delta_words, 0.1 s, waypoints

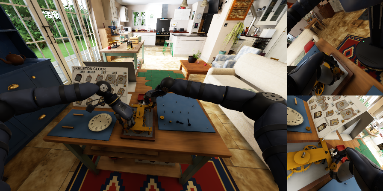R 45 426 471, 2 100 1, -59 0 81, 28, tips 15 25 124, 24 68 125, 7 68 125, -10 40 66, -22 39 60. L -94 428 310, -1 100 0, -92 -1 38, 16, tips 16 -31 124, 24 -62 125, 6 -62 126, -10 -42 57, -22 -42 51. Base. Camera 510, 0 60 80, 100 0 0

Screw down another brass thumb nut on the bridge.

R left 1 away 2 tipnear 1 ccw 28 close 1t500500500i500500500r500500500l500500500 L away 1 cw 28 close 15t500483494i499508497m499510496r500499499l500500500 B500500500
